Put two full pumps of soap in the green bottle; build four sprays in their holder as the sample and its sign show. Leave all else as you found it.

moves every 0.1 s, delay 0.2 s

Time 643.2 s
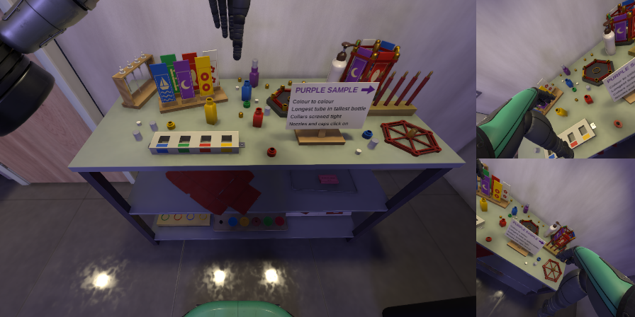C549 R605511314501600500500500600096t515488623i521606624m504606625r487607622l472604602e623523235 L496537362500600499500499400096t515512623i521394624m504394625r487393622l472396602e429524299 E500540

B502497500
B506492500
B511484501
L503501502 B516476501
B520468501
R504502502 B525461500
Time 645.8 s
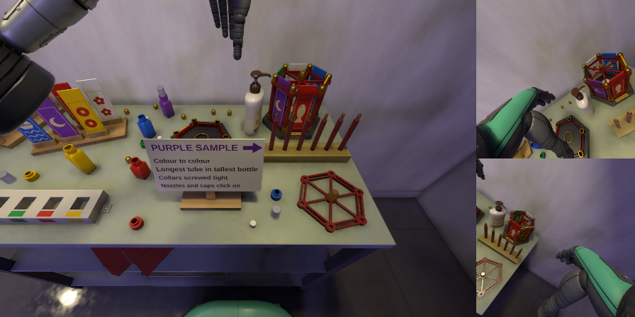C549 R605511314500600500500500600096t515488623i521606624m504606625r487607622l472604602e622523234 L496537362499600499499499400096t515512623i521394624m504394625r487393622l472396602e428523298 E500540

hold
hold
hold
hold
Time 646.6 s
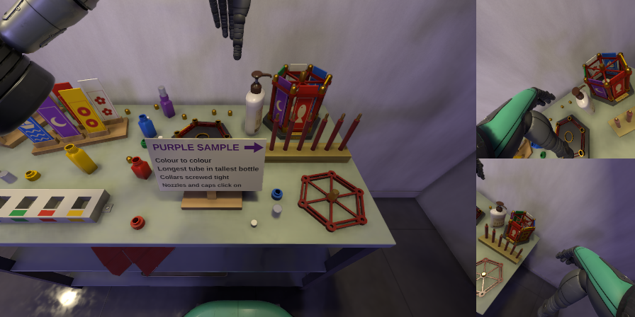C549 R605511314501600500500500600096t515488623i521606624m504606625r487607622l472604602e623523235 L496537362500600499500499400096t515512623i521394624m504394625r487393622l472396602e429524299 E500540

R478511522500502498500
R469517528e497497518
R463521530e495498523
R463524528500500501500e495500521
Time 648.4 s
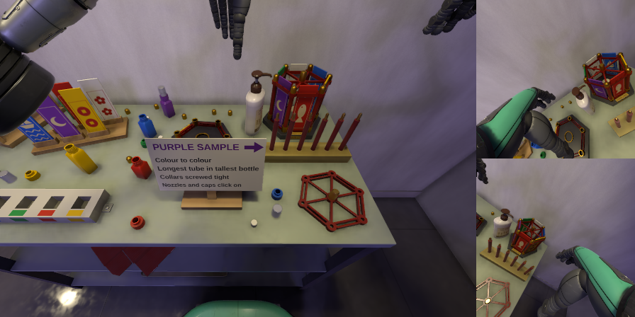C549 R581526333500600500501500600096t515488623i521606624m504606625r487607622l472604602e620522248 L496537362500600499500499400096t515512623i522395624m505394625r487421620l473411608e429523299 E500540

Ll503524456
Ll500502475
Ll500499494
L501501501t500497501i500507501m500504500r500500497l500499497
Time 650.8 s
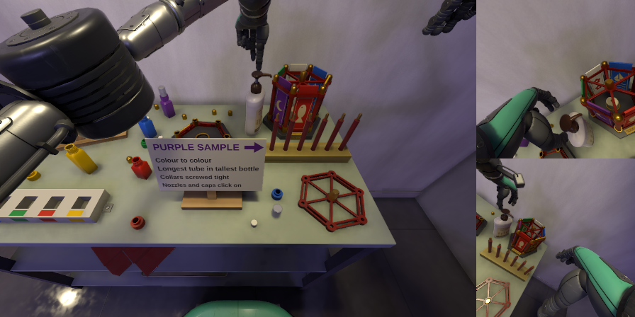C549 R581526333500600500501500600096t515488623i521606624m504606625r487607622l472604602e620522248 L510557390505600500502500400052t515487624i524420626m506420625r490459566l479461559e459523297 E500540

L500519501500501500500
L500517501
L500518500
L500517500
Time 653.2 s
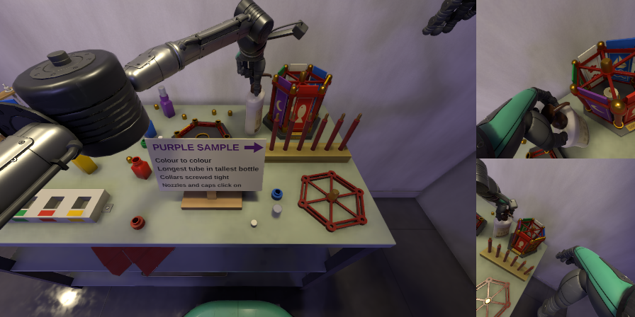C549 R581526333500600500501500600096t515488623i521606624m504606625r487607622l472604602e620522248 L510576390505600500501500400045t515484624i524423626m507423625r490459566l479461559e455532299 E500540

Lt500496500i500506500m500505500
Lt500496500i500506500m500505500
Lt500496500i500506500m500505500
Lt500496500i500506500m500505500
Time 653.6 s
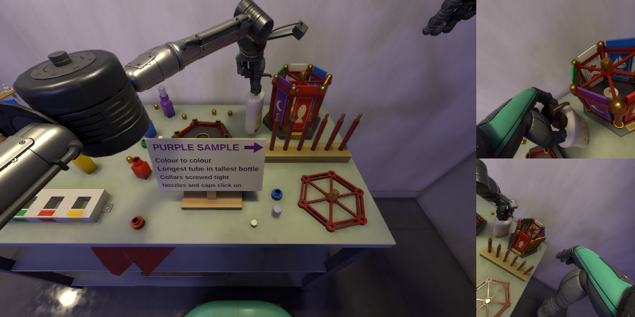C549 R581526333500600500501500600096t515488623i521606624m504606625r487607622l472604602e620522248 L510576390505600500501500400034t515479624i524430626m506429625r490459566l479461559e455532299 E500540

Lt500501500i500504500m500505500
Lt500501500i500501500m500505500
Lm500505500
Lt500496499i500504499m500501499
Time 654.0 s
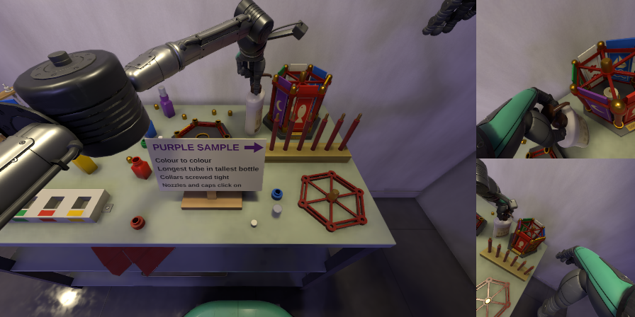C549 R581526333500600500501500600096t515488623i521606624m504606625r487607622l472604602e620522248 L510576390505600500501500400029t515479625i524434626m506435626r490459566l479461559e455532299 E500540

Lt501480496i498511497m499506497r500500499l500500499
Lt503468490i497517495m499513494r500500497l500500497
Lt503464487i497519493m499516493
L499498499i497521492m500517492r500500497
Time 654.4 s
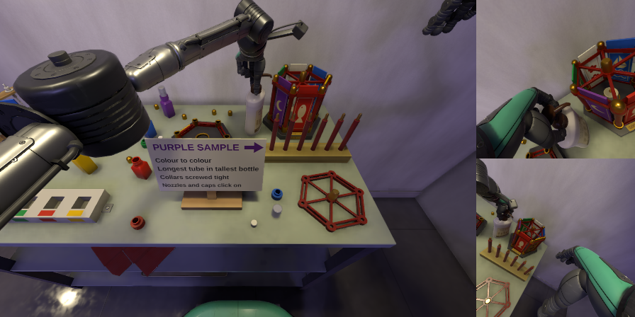C549 R581526333500600500501500600096t515488623i521606624m504606625r487607622l472604602e620522248 L510576390505600500501500400026t515477624i524436626m506436625r490459565l479461559e455532299 E500540

L499495499t504465486i497522492r500500497l501499498
L500491500l501499498
L500486500t505461484i496522491m498518491r500500497l501499498
L500487499t506461484r500500497l500500498
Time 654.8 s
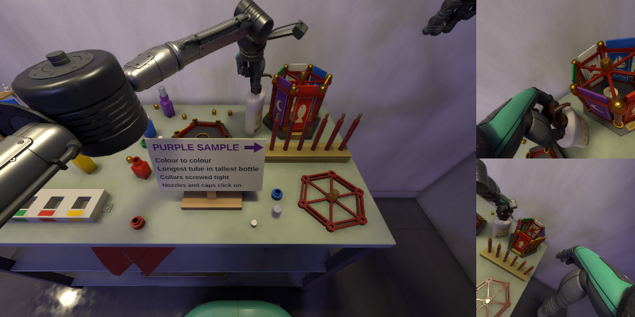C549 R581526333500600500501500600096t515488623i521606624m504606625r487607622l472604602e620522248 L510575390505600500501500400024t514476624i525436626m507437625r490460561l479460556e455531299 E500540

L500492499l500500498
Li495522491r499499497l500500498
hold
hold
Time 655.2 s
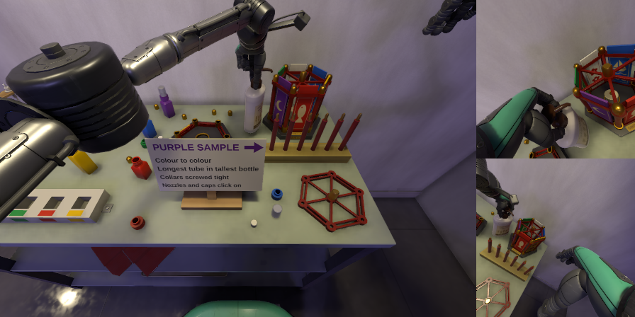C549 R581526333500600500501500600096t515488623i521606624m504606625r487607622l472604602e620522248 L510572390505600500501500400024t514475624i525436626m505437625r491460559l479460553e455530299 E500540

Lt507461484m500517492r500499499l500499499
hold
hold
Lr500499499l500499499
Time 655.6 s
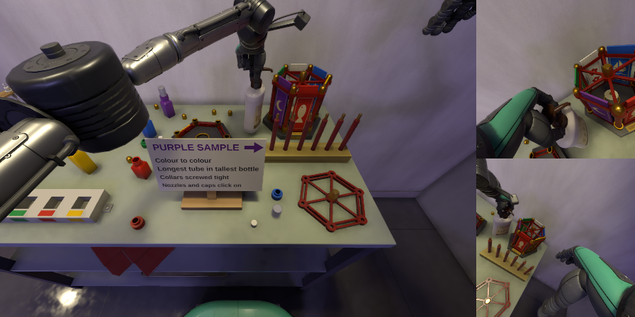C549 R581526333500600500501500600096t515488623i521606624m504606625r487607622l472604602e620522248 L510572390505600500501500400024t515476624i523436626m506438625r490459557l479459552e455530298 E500540

hold
L494493499500502500500
L484485497501506500500
L474479496501511500500e459492504
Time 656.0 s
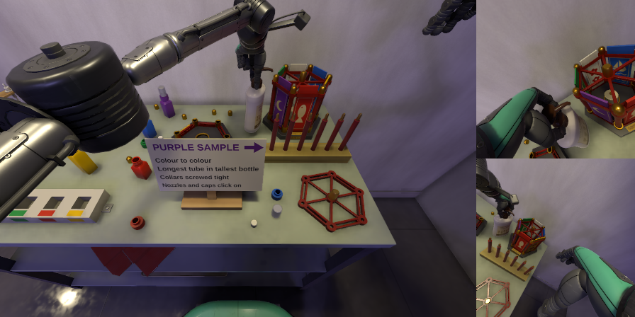C549 R581526333500600500501500600096t515488623i521606624m504606625r487607622l472604602e620522248 L510572390505600500501500400024t516476624i523436626m506438625r490458556l478458551e454530299 E500540

L466478495500514500500
L464478494499515500500
L464477494500515500500
L464477493500516500500t504461483
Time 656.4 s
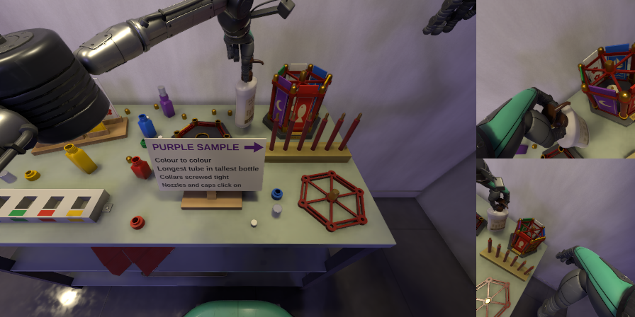C549 R581526333500600500501500600096t515488623i521606624m504606625r487607622l472604602e620522248 L499564389505600500485501401024t516476624i523436626m506438625r490458556l478458550e436527300 E500540

L464478491500516500500
L464480489499516500500
L464482486499516500500e470498491
L464484484500516500500e469498489
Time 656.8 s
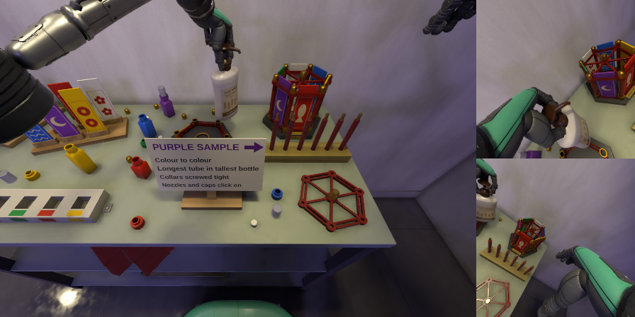C549 R581526333500600500501500600096t515488623i521606624m504606625r487607622l472604602e620522248 L483555386505600499462501408024t515476624i523436626m506438625r490458556l478458550e421527297 E500540

L465485481500516500500
L466487479500516500500
L467490477499516500500
L468492475499516500500
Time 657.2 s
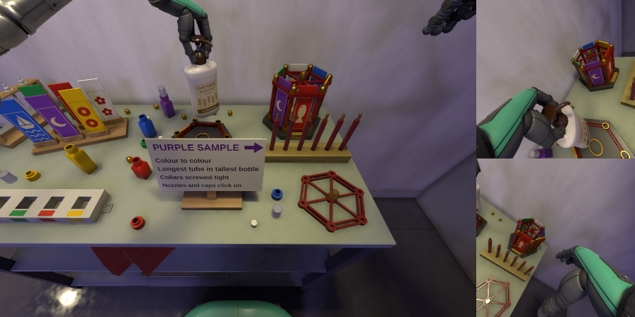C549 R581526333500600500501500600096t515488623i521606624m504606625r487607622l472604602e620522248 L468548379504600498441501419024t515476624i523436626m506438625r490458556l478458550e408527292 E500540

L468493473499516501500
L469494472499515501500
L470495471499515500500
L471496470499516500500
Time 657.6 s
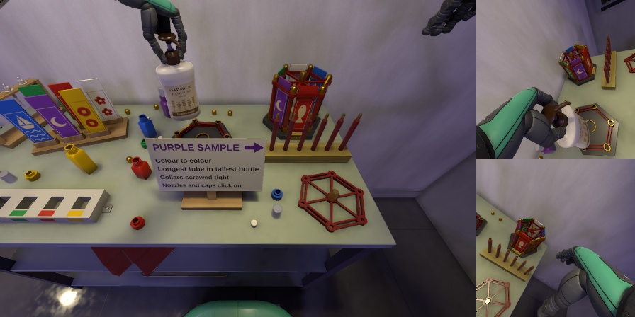C549 R581526333500600500501500600096t515488623i521606624m504606625r487607622l472604602e620522248 L454545368503600497424501435024t515476624i523436626m506438625r490458556l478458550e397530286 E500540

L473499468499516500500t503461484e479501482
L476502467499516500500
L478504465499516500500
L480506464499517501500
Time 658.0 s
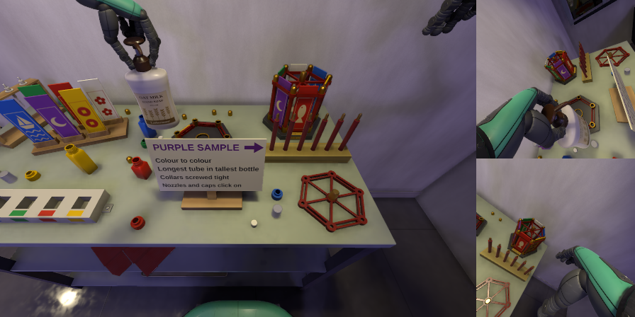C549 R581526333500600500501500600096t515488623i521606624m504606625r487607622l472604602e620522248 L442544355503600497411501455024t514476624i523436626m506438625r490458556l478458550e387531278 E500540

L483509463499517501500
L486511462499516500500
L488513462499515500500
L489514462499515501500
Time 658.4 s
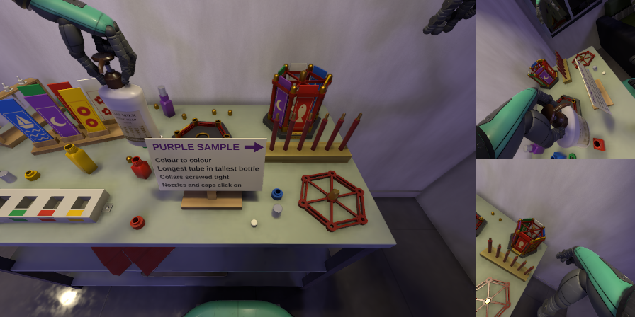C549 R581526333500600500501500600096t515488623i521606624m504606625r487607622l472604602e620522248 L435547342501600497403500475024t513475624i523436626m506437625r490458556l478458550e382533271 E500540

L490515462499516501500
L492520466498515500500
L494528474498513500500
L496535484499510500500e494502485
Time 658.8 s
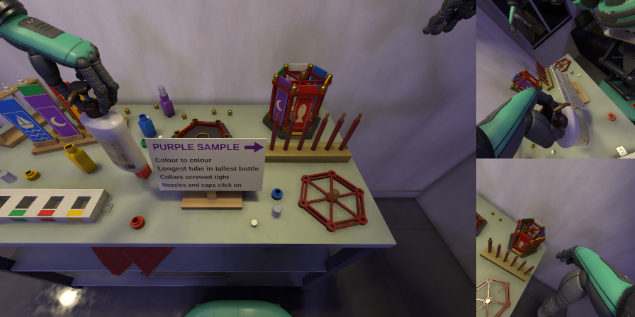C549 R581526333500600500501500600096t515488623i521606624m504606625r487607622l472604602e620522248 L429554324500600497400500501024t513475624i523436626m506437625r490458556l478458550e374536257 E500540

L498538493499507500500
L499534498499504500500t506461484
L500526500
L500515500
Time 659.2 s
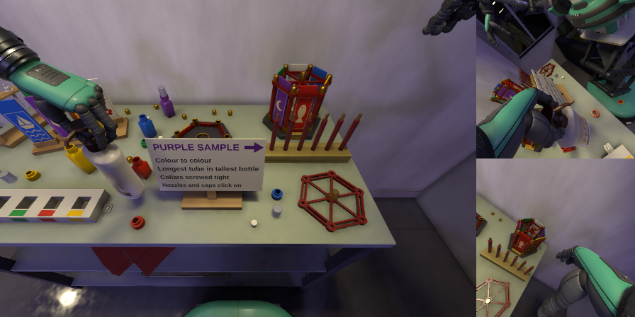C549 R581526333500600500501500600096t515488623i521606624m504606625r487607622l472604602e620522248 L427569318500600495401500514024t513475624i523436626m506437625r490458556l478458550e372538253 E500540

hold
hold
hold
L501499500
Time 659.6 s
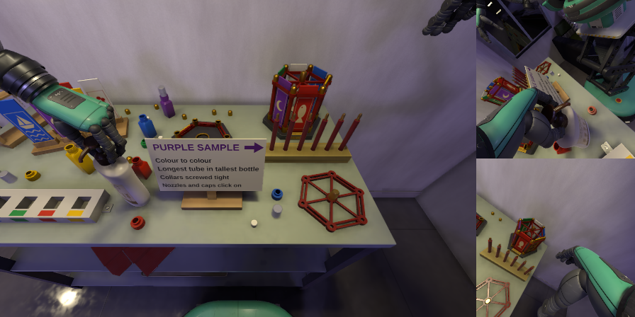C549 R581526333500600500501500600096t515488623i521606624m504606625r487607622l472604602e620522248 L427575318500600495401500515024t514475624i523436626m506437625r490458556l478458550e372539252 E500540

L501502500
L500504500
L500504500
L500504500
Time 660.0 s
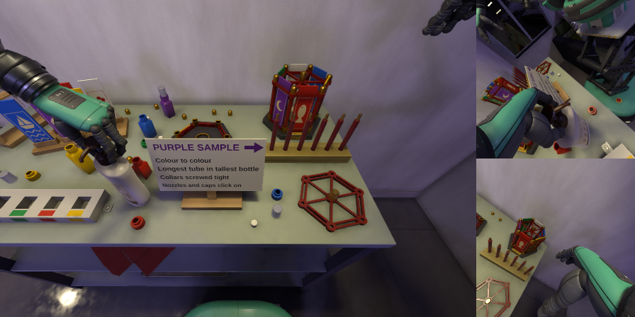C549 R581526333500600500501500600096t515488623i521606624m504606625r487607622l472604602e620522248 L427575318500600495401500515024t514475624i523436626m506437625r490458556l478458550e372539252 E500540

L500499500
hold
hold
hold
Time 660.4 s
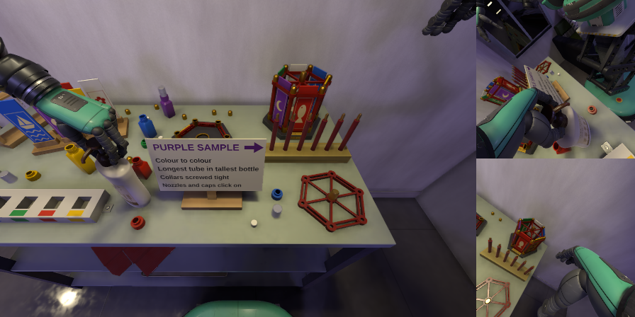C549 R581526333500600500501500600096t515488623i521606624m504606625r487607622l472604602e620522248 L427576318499600495401500515024t514475624i523436626m506437625r490458556l478458550e372540252 E500540

hold
hold
Lt506465486i498521492m499515493
Lt503483496i499510497m500507497
Lt500501500i499500500m501500500
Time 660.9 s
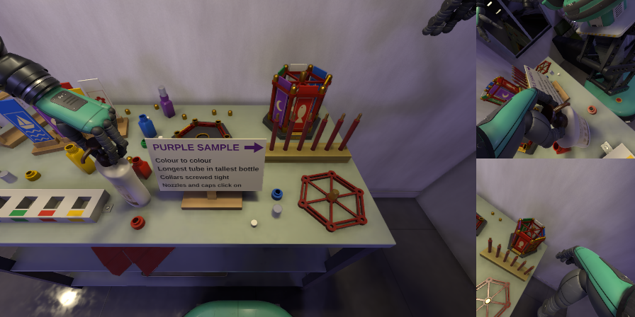C549 R581526333500600500501500600096t515488623i521606624m504606625r487607622l472604602e620522248 L427576318499600495401500515024t514476624i523436626m506437625r490458556l478458550e372540252 E500540

Li499499500m501499500
Lt500501500i499498500m500498500
Lt500500499i500497500m500498500
Lt500502500i499496500m500496500
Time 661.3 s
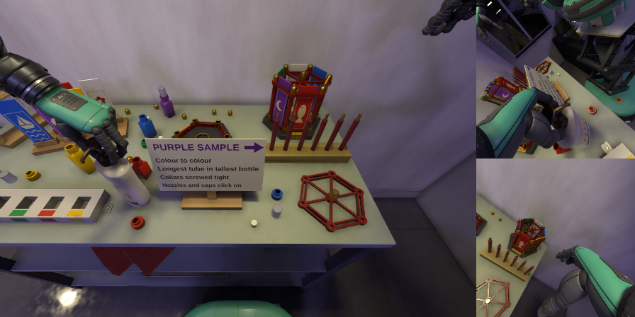C549 R581526333500600500501500600096t515488623i521606624m504606625r487607622l472604602e620522248 L427576318499600495401500515028t514479625i523435626m506436625r490458556l478458550e372540252 E500540

Lt500506500i500491500m500489500r500500503l500502504
Lt501512500i500487500m500485500r500501503l500501503
Lt501508500i501489499m500489500r500502507l501502506
Lt501503500r500501504l500501503
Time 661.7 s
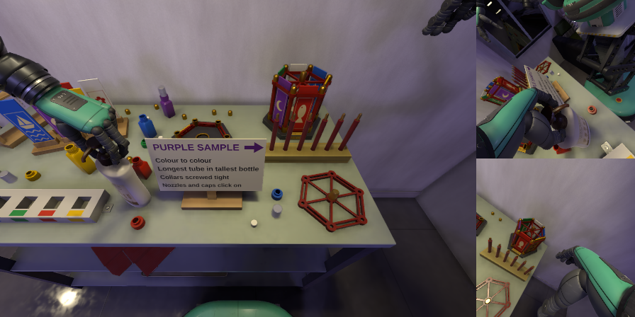C549 R581526333500600500501500600096t515488623i521606624m504606625r487607622l472604602e620522248 L427576318499600495401500515039t514482624i523428626m506428625r490458557l478459552e372540252 E500540

Lr500501503l500500502
Lr500500502l500500502
L500491499t500499500
L500479499i500501500r500500502
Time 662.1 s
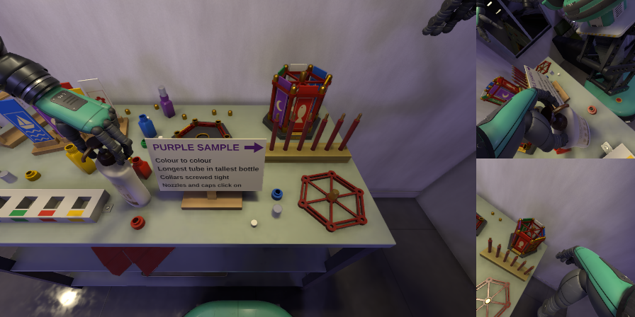C549 R581526333500600500501500600096t515488623i521606624m504606625r487607622l472604602e620522248 L427576318499600495401500515053t515488624i524419625m506420625r490459562l478460556e372540252 E500540

L500471499r500500502l501500502
L500469500
L500471500r500500502
L500473500
